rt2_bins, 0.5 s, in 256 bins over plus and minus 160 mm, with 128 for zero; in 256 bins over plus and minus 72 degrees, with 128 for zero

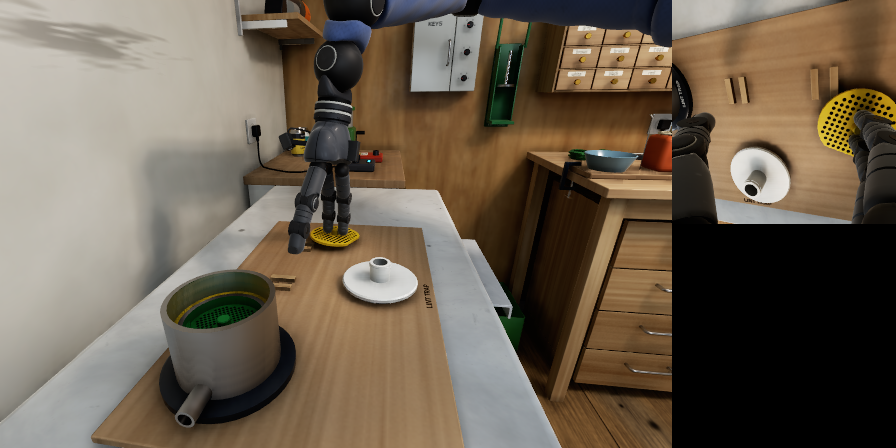R 608 -505 65, 19 16 -97, -55 -80 -24, 152, tips 0 -92 177, 15 91 178, -15 91 178. Camera 723 3 287, -25 -89 -37, -96 28 -1

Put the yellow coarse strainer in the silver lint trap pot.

0 171 185 175 128 130 125 0 128 128 128 128 128 128 128 128 128
